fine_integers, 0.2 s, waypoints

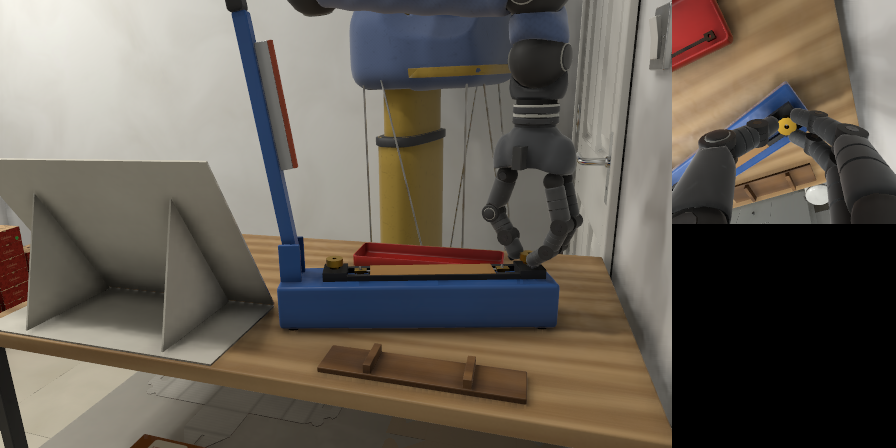R 494 -856 109, 0 -1 -100, 99 -16 0, 13, tips 0 -18 176, 15 17 177, -15 17 178. Base. Camera 693 -1597 356, -57 78 -27, 81 58 -4
49361,-85635,10858,23903,20346,-96,1278,0,-1792,17632,1517,1726,17719,-1517,1745,17769,0,0,0

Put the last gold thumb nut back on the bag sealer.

49367,-85424,10754,27300,15546,-110,0,0,-1142,17331,1517,1355,17624,-1517,1206,17590,-2,2,0
